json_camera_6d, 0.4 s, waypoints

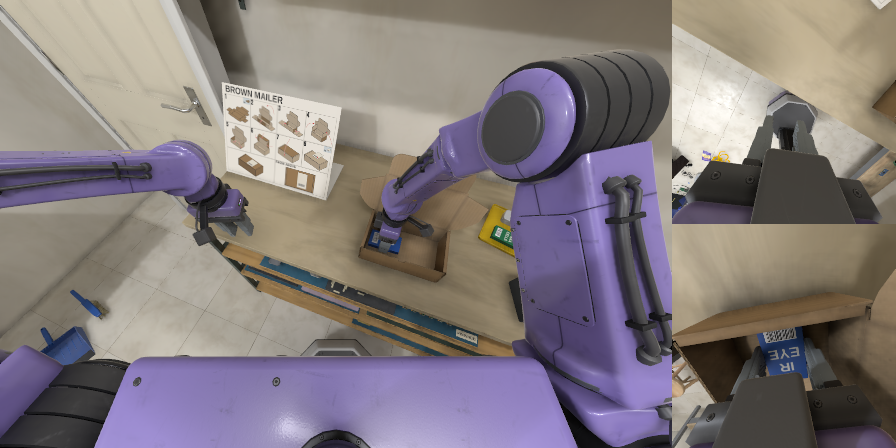R 153 51 704, 0 54 84, 33 -79 51, 54. L -227 12 544, 9 49 87, 100 -4 -8, 30. Base. Head 0 57. Camera 1495, 0 -54 -84
{"right": {"position": [0.153, 0.051, 0.704], "rotation": [-0.942, -0.281, 0.180, 0.334, -0.792, 0.511], "gripper": 0.054}, "left": {"position": [-0.227, 0.012, 0.544], "rotation": [0.001, -0.871, 0.492, 0.996, -0.043, -0.078], "gripper": 0.030}, "base": [0.000, 0.000, 0.000], "head": [0.000, 1.001]}

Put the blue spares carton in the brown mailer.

{"right": {"position": [0.153, 0.054, 0.708], "rotation": [-0.943, -0.282, 0.179, 0.334, -0.794, 0.509], "gripper": 0.051}, "left": {"position": [-0.227, 0.012, 0.544], "rotation": [0.001, -0.870, 0.492, 0.996, -0.043, -0.078], "gripper": 0.030}, "base": [0.000, 0.000, 0.000], "head": [0.002, 0.999]}
